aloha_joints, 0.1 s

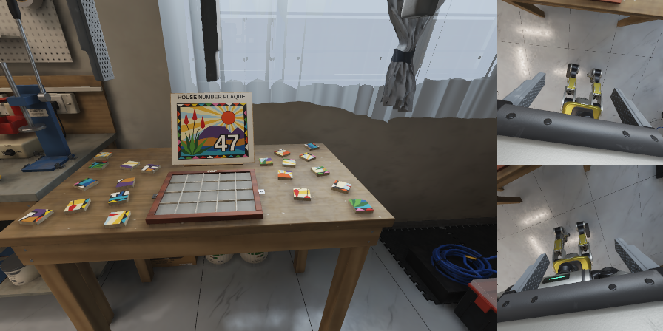R joints 159 30 -109 82 -33 115 -125, 307 -151 453, 0 0 -100, 0 -100 0, 110. L joints 156 19 -125 76 -31 103 -136, 385 120 404, 0 0 -100, 0 -100 0, 110. Torso joints 382. Base. Head 3 28. Camera 131 6 424, 88 5 -47, 6 -100 0
[2.720, 0.334, -2.178, 1.329, -0.545, 1.790, -2.377, 1.00, 2.773, 0.515, -1.910, 1.430, -0.577, 2.010, -2.178, 1.00, 0.382, 0.000, 0.000, 0.000, 0.061, 0.487]

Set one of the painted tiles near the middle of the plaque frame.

[2.717, 0.334, -2.179, 1.325, -0.547, 1.791, -2.380, 1.00, 2.770, 0.512, -1.910, 1.426, -0.578, 2.010, -2.180, 1.00, 0.382, 0.002, 0.000, 0.006, 0.061, 0.487]
